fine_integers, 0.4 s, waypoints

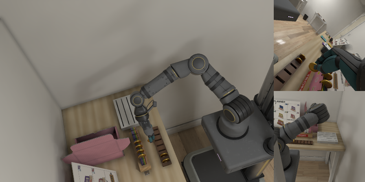R 452 -64 951, 0 10 -99, 1 99 10, 0, tips 13 35 104, 18 46 105, 6 46 105. Base. Camera 544 518 2195, -7 -57 -82, -95 29 -12
45218,-6448,95150,106,31371,1580,0,1331,3507,10386,1754,4598,10499,591,4616,10522,0,0,0

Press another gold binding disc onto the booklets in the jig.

51554,-9671,97165,110,31365,1791,0,1866,6969,8130,1591,2289,9222,419,3239,9765,-7,6,0
